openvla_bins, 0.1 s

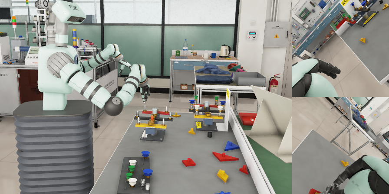R -4 14 1738, 1 97 26, 47 -23 85, 3, tips 14 28 105, 15 50 106, 6 38 53. L -133 -147 2119, -1 97 23, -100 -2 4, 81, tips 13 10 103, 18 -89 104, 3 -90 105. Base. Camera 1382, 1 -97 -23

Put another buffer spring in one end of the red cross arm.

128 129 128 127 128 129 0 128 128 128 128 128 128 128 128 128 128 128 128 128 128 128 255 128 128 128 128 128 128 128 128 128 128 128 128
